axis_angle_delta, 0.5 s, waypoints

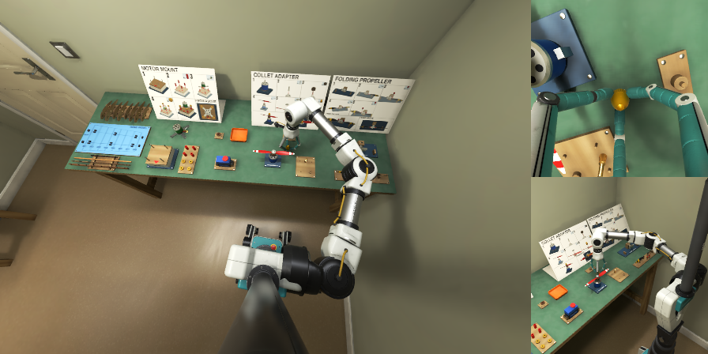R 647 -27 33, 0 0 -100, 72 -69 0, 20, tips 0 -16 199, 14 9 199, -15 9 200. Base. Camera 98 4 942, 35 7 -93, 17 -98 0

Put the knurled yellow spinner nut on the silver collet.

position: -3.9 3.6 9.7; rotation: -0.01 -0.02 1.00 16.6; gripper: 0.6; thumb: 0.0 1.3 -0.5; index: -1.8 -1.1 -0.7; middle: 1.8 -1.2 -0.7
